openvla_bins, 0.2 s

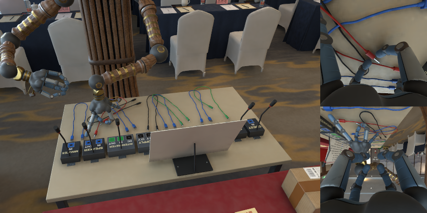R -541 -104 1382, 86 29 42, 20 -95 24, 38, tips 0 -28 179, 29 0 179, 0 29 179, -29 0 179. L -339 95 1476, 0 80 60, 87 29 -39, 24, tips 0 22 163, 146 0 158, 0 -22 163, -146 0 158. Base. Camera 965, 0 -80 -60

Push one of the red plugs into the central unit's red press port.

128 128 128 128 128 128 49 128 128 128 128 128 128 128 128 128 128 128 128 126 136 135 127 129 130 31 128 128 128 128 128 128 128 128 128 128 128 128 128 128 128
